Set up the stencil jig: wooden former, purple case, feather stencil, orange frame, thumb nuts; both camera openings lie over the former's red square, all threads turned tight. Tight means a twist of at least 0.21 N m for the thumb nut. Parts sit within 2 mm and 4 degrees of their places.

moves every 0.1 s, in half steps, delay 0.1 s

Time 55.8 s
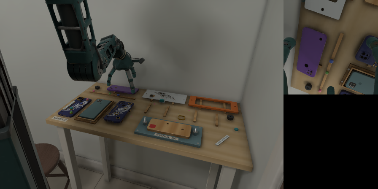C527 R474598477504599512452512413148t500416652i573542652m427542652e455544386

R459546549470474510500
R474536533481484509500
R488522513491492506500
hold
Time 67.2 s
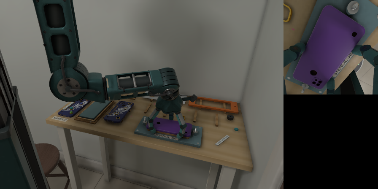C527 R521610399502600506468506406099t500436652i547527652m453527653e451547364

R500506500
R500506500
R500508500
R500500500
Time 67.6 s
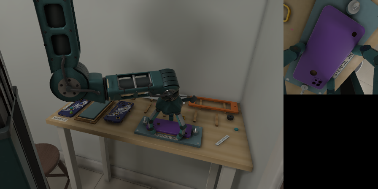C527 R521611399502600505468505406099t500436652i547527652m453527652e451547364

hold
hold
hold
hold
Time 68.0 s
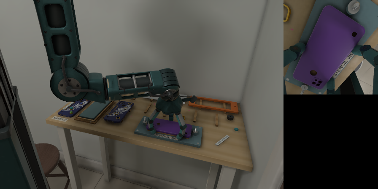C527 R521611399502600505468505406099t500436652i547527652m453527653e451547364

hold
Rt500508501m505497500
Rt500504500i498499500m502499500
Rt500499500i501500500m499500500
hold
R500500500500502500500t500499500i502501500m498501500
Rt500498500i502501500m497502500
Rt500496500i504502500m496503500
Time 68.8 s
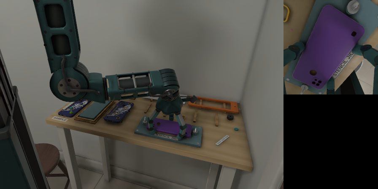C527 R521611399502600505467505406102t500434652i548528652m452528652e451547364

Rt500493500i510506500m488507500
Rt500495500i511506500m486508499
Rt500500501m487508499
Rm495503499
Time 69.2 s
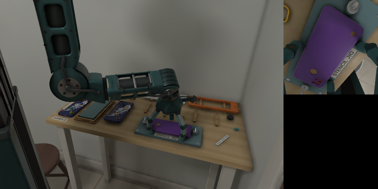C527 R521611399502600505467505406123t500427652i558533652m440535652e451547364

Rm501499500
Rt500503500i499499500m502499500
R502484501501498498500t500511500i494496501m506497501
R502458504501496498500t500512499i489494500m510494500
R506442519503480492500t500509500i489494500m511493500
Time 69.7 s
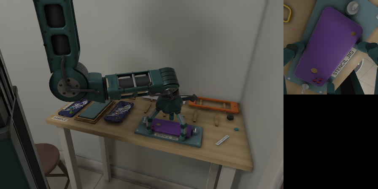C527 R521610399502600505467506406120t500433653i558534652m439535652e450547364

R513444539506458482500t500504500i490494500m511494500
R519454556504438474500t500503500i490494500m511494500
R523466564503428472500t500504500i490494500m511494500
R526478566500426473500t500506500i490494500m511494500
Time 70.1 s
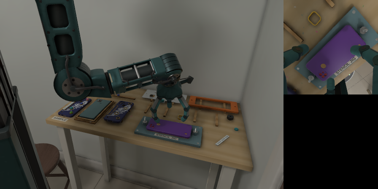C527 R524598408513599511500511401091t500443652i544525653m454527652e453547365

R526486566497426473500t500508500i490494500m510494500
R526490566493424475500t500509500i490494500m510494500
R525494568492424477500t500512500i489494500m510494500
R524500565489424477500t500512500i489494500m510494500
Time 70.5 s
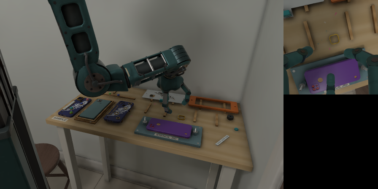C527 R530595422524596518553503415066t500453652i532519653m466520652e463546369

R523504564488422476500t500512500i489494500m510494500
R523504564487422478500t500512500i495497500m510494500
R521504563484422478500t500512500i495497500m504498500
R519504559482420477500t500512500m504498500
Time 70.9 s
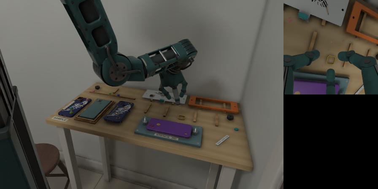C527 R534596433528593523585487449041t500466653i522513653m476514652e476542378

R516504556482420477500t500502499i495497499m503498499
R513504554479418477500t500504498i492495497m509495497
R511502550478418476500t500501500i499499500m501500500
R506500546477416478500t500506499i497498498m503498499
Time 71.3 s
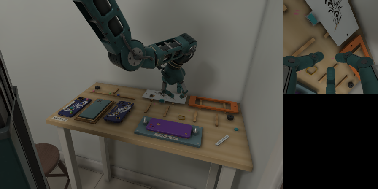C527 R538597447528592527594467513025t500475651i516509651m483510651e485536390

R501500540477414478500t500505499i497498498m502499499
R495500534475414480500t500499501i503501501m499501501
R492500529473414480500t500498501i505503502
R487498525471412482500m497502502
